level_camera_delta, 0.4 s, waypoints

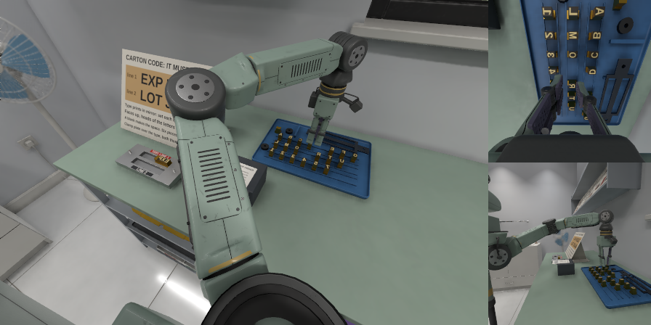R 229 393 489, 0 100 -1, 43 1 90, 24. Base. Head 21 46. Camera 1318, 0 73 69, 100 0 0

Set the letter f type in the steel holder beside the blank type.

R612544505501500499500 B500500500
